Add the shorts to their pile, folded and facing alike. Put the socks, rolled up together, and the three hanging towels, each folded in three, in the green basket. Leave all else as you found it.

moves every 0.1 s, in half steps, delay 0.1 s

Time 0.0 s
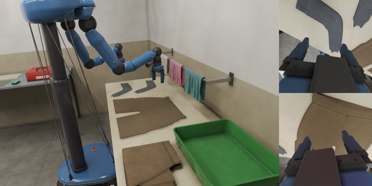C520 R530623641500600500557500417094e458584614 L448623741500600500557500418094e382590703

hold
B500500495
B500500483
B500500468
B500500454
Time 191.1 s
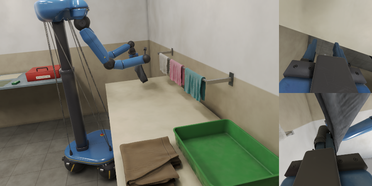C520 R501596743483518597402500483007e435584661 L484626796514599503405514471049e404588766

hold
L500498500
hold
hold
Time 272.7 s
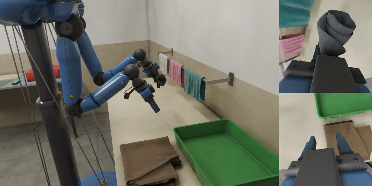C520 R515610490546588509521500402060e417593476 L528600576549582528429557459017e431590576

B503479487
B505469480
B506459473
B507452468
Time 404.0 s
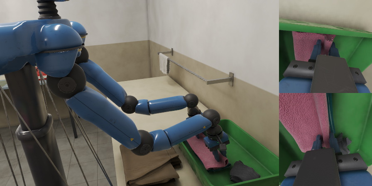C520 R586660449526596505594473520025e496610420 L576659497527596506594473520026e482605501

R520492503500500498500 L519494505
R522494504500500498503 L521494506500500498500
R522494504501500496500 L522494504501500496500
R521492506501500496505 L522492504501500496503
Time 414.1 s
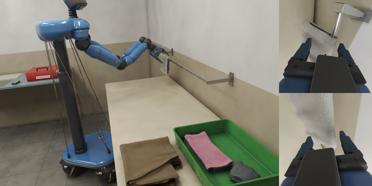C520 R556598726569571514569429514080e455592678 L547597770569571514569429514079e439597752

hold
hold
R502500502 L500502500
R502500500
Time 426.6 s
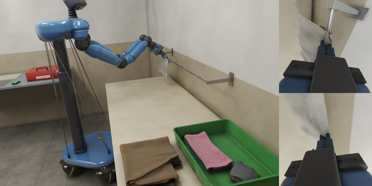C520 R557593725569571514570430514005e458589679 L548593769569571514569429514007e441594752

hold
R486488498500500498500 L484488499500500498500
R470476495501500496500 L468476498501500496500
R463472492501500494500 L460474495501500496500
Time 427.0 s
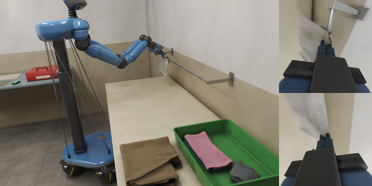C520 R555591725570570514569429514005e456591679 L546591769570570514569429514007e440596752

R460474487501500494500 L459474491501500496500
R460478483501500494500 L460478485501500496500
R463484479 L463484481501500496500
R464488473501500494500 L464488475501500494500
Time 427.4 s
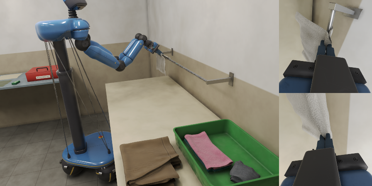C520 R547586721573567515566426513005e452597677 L537586767572568515566426514007e436601751

R463490469501500492500 L463490469501500492500
R459492465501500492500 L457492464501498492500
R456492460501500494500 L456492464501498492500
R458494460501500492500 L457494464501500492500
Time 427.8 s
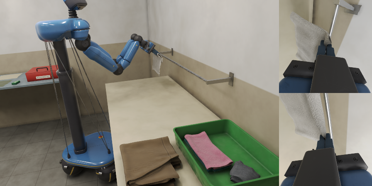C520 R538584714576563516562423513005e446604673 L529584760576563516562423513007e430607747

R462496463499500492500 L461496465501500494500
R468498464499500494500 L465498468501500496500
R474498465 L469500468503500496500
R478500464500500498500 L476500465
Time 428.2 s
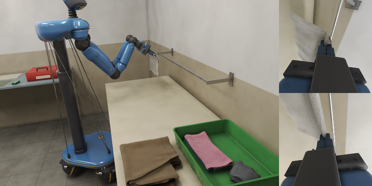C520 R530583706579559516558420513005e440610668 L520583753578560516558420513007e424611742

R481500460500500498500 L478500464500500498500
R483500458501500496500 L483500460
R485500457 L487502459500500498500
R489502456500500498500 L489502458501498496500
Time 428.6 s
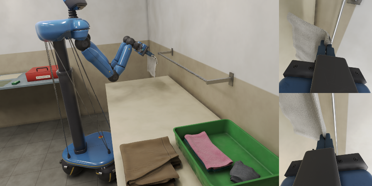C520 R526584698580558517556418512005e437614663 L516584744579559516557419512007e421613738

R493504456501500496500 L493502456501498496500
R498506455 L498502455
R499504457500500498500 L499504459500500498500
R499502473 L500502476
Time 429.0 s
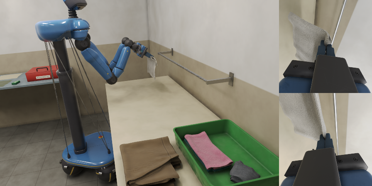C520 R525585688581556517555417512005e435617657 L515584734580557517555418512007e419614733

hold
L500500502
hold
hold
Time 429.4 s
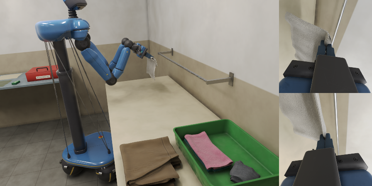C520 R524585686581556517555417512005e435617657 L515585732581556517555417512007e419614733

hold
R500498498
L498498500
hold
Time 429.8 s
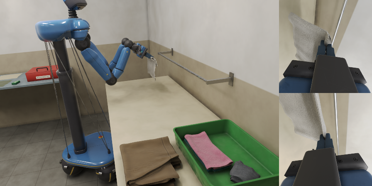C520 R525585686581556517555417512005e435617657 L515585732581556517555417512007e419614733

hold
hold
hold
hold
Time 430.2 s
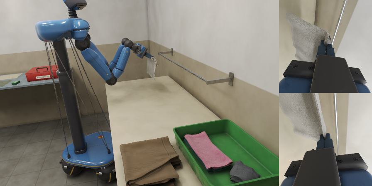C520 R525585686581556517555417512005e435617657 L515585732581556517555417512007e419614733

hold
hold
hold
hold
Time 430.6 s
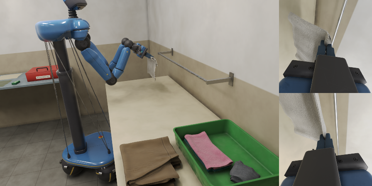C520 R525585686581556517555417512005e435617657 L515585732581556517555417512007e419614733

hold
hold
B500499500
B500496500
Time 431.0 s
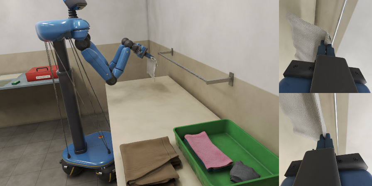C520 R525585686581556517555417512005e435617657 L515585732581556517555417512007e419614732

B500493500
B500489500
B500485500
B500480500
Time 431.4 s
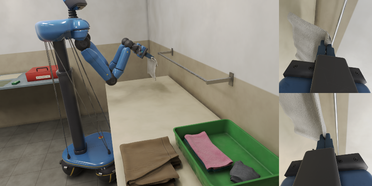C520 R525585683581556517555417512005e436617652 L515585729581556517555417512007e420614728

B500476500
B500473500
B499470500
B499467500
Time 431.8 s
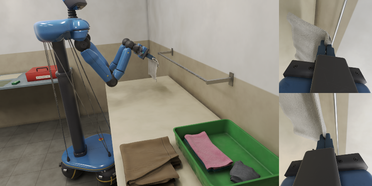C520 R528585672581556517555417512005e439617641 L518585718581556517555417512007e422614717

B500463500
B500460500
B500456500
B499453500
